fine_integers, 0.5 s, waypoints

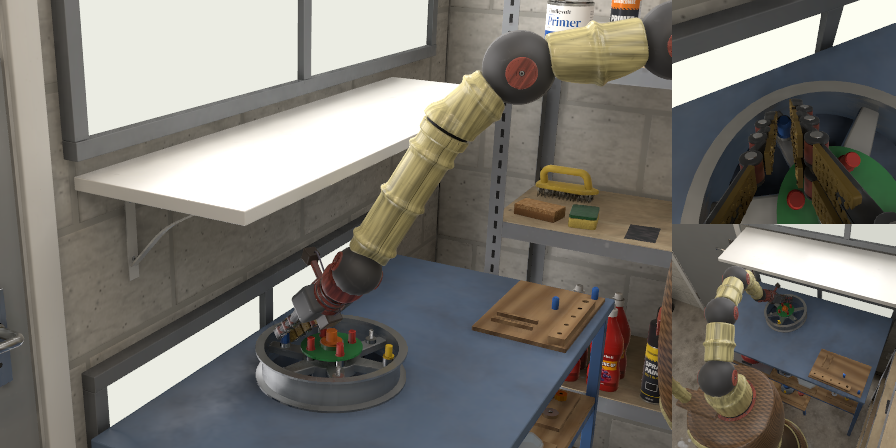R 852 86 76, 64 -37 -67, -50 -86 0, 13. Base. Camera 172 1495 819, 36 -87 -32, -92 -39 2
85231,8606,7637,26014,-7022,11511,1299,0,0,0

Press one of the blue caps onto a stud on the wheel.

85212,8433,7963,26009,-7174,11598,2800,2,17,1
